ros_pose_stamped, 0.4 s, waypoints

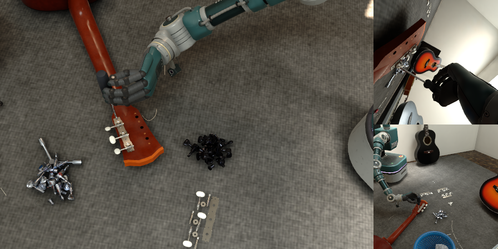R 591 -563 149, 94 -32 -10, 33 93 17, 18, tips 4 28 123, 21 61 125, 4 63 126, -13 64 123, -28 60 109. Camera 823 -87 1004, -34 -33 -88, -80 60 8
pose: {position: {x: 0.5911, y: -0.5631, z: 0.1493}, orientation: {x: 0.182, y: 0.720, z: -0.051, w: 0.668}}
gripper: {position: 0.0184}
thumb: {thumb_x: 0.0042, thumb_y: 0.0283, thumb_z: 0.1230}
index: {index_x: 0.0214, index_y: 0.0606, index_z: 0.1248}
middle: {middle_x: 0.0040, middle_y: 0.0628, middle_z: 0.1259}
ring: {ring_x: -0.0129, ring_y: 0.0640, ring_z: 0.1228}
little: {little_x: -0.0275, little_y: 0.0602, little_z: 0.1088}

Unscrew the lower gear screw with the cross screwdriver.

pose: {position: {x: 0.5911, y: -0.5670, z: 0.1506}, orientation: {x: 0.330, y: 0.689, z: -0.187, w: 0.618}}
gripper: {position: 0.0032}
thumb: {thumb_x: 0.0091, thumb_y: 0.0512, thumb_z: 0.1162}
index: {index_x: 0.0202, index_y: 0.0505, index_z: 0.1218}
middle: {middle_x: 0.0041, middle_y: 0.0547, middle_z: 0.1228}
ring: {ring_x: -0.0119, ring_y: 0.0599, ring_z: 0.1221}
little: {little_x: -0.0275, little_y: 0.0601, little_z: 0.1087}
